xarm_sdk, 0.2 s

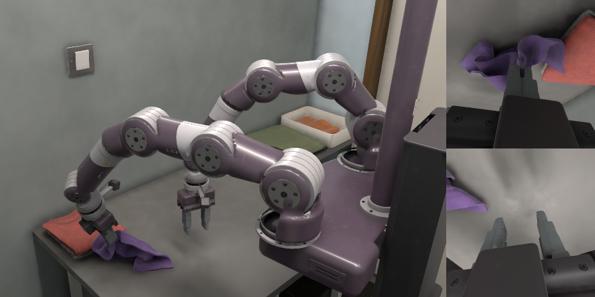R 425 49 888, -1 0 -100, -40 -92 0, 46. L 581 232 883, 7 -39 -92, 99 -6 11, 4. Base. Camera -301 894 1667, 54 -72 -43, -79 -61 2
right.set_servo_cartesian([424.7, 49.4, 888.5, -180.0, 0.4, -23.7])
right.set_gripper_position(412)
left.set_servo_cartesian([581.2, 232.3, 882.6, 173.4, 22.5, 83.8])
left.set_gripper_position(38)
base.move(0.0, 0.0, 0.0)

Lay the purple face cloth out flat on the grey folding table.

right.set_servo_cartesian([429.4, 63.8, 887.6, -180.1, 0.5, -25.7])
left.set_servo_cartesian([581.0, 232.4, 882.2, 173.3, 22.5, 83.8])
left.set_gripper_position(0)
